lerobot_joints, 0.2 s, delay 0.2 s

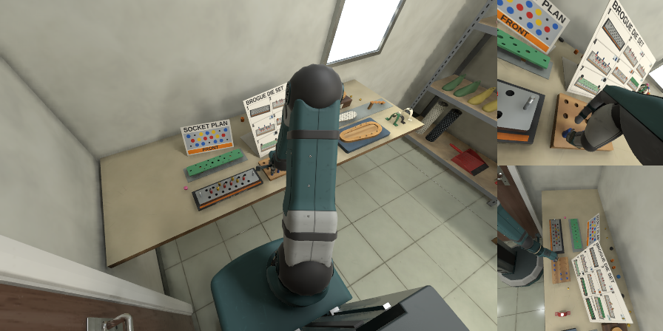R joints 24 37 130 -25 0, 496 -177 866, 2 0 -100, 91 -41 2, 9, tips 15 29 125, 15 64 126, 6 44 75. Torso joints 676. Base. Head -23 52. Camera 9 144 1621, 57 -24 -79, -38 -92 0
{"j1.pos": 23.9, "j2.pos": 37.1, "j3.pos": 129.6, "j4.pos": -25.0, "j5.pos": 0.4, "grip.pos": 10, "thumb_x.pos": 14.8, "thumb_y.pos": 29.2, "thumb_z.pos": 124.6, "index_x.pos": 15.0, "index_y.pos": 63.6, "index_z.pos": 125.9, "middle_x.pos": 6.5, "middle_y.pos": 43.7, "middle_z.pos": 74.6, "t1.pos": 676.4, "forward.pos": 0.0, "left.pos": 0.0, "turn_left.pos": 0.0, "pan.pos": -22.6, "tilt.pos": 52.0}

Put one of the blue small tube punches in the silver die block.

{"j1.pos": 24.5, "j2.pos": 41.5, "j3.pos": 128.3, "j4.pos": -28.3, "j5.pos": -0.1, "grip.pos": 9, "thumb_x.pos": 14.9, "thumb_y.pos": 28.5, "thumb_z.pos": 124.7, "index_x.pos": 14.8, "index_y.pos": 63.9, "index_z.pos": 126.0, "middle_x.pos": 6.5, "middle_y.pos": 43.9, "middle_z.pos": 74.7, "t1.pos": 676.4, "forward.pos": 0.0, "left.pos": 0.0, "turn_left.pos": 0.0, "pan.pos": -22.5, "tilt.pos": 52.0}
